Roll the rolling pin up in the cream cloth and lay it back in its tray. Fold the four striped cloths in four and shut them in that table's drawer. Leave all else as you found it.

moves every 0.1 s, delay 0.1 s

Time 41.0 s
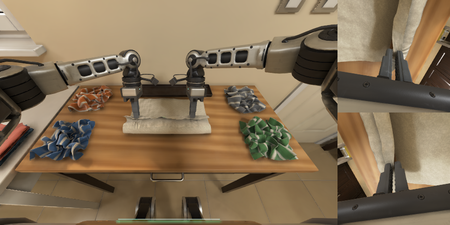C550 R525599329500590457499543590006e574525306 L467599328501590457501457410008e415541301 E500550

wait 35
R500500500500500500508 L500500500500500500507
hold
hold
hold
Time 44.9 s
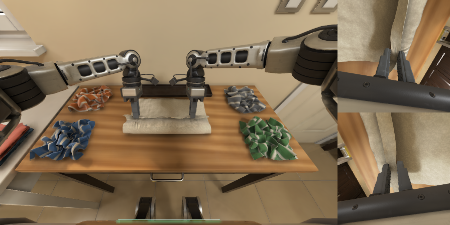C550 R525599329500590457499543590014e574525306 L467599328501590457501457410015e415541301 E500550

R500500500500500500507 L500500500500500500507
hold
hold
hold
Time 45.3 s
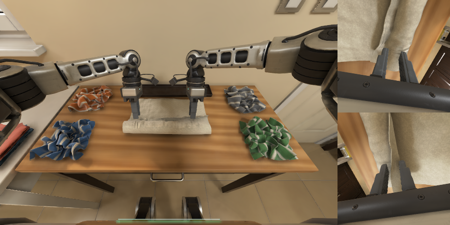C550 R525599329500590457499543590021e574525306 L467599328501590457501457410022e415541301 E500550

R500499501 L500499500
R500497502 L500497501
R500494503 L500493503
R500491504e496492501 L500490505
